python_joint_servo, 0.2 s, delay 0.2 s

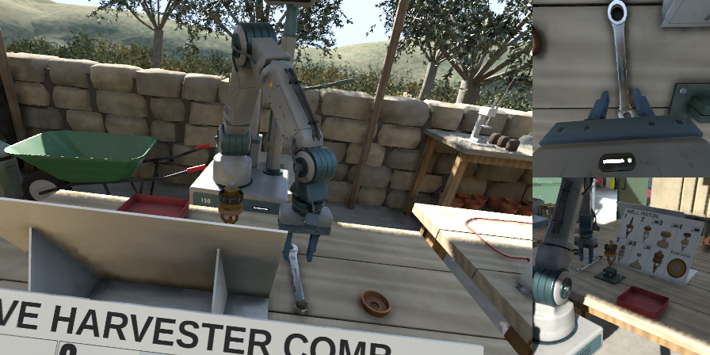R joints -17 31 17 104 -12 46 33, 494 249 35, 0 0 -100, 12 -99 0, 44. Torso joints 455. Base. Camera 1022 183 442, -92 -5 -39, -10 99 10
arm.servo_j([-0.300, 0.540, 0.289, 1.821, -0.207, 0.807, 0.568])
arm.gripper.move(0.044)
torso.move(0.455)
base.move(0.000, 0.000, 0.000)

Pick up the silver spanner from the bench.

arm.servo_j([-0.295, 0.553, 0.284, 1.822, -0.211, 0.794, 0.563])
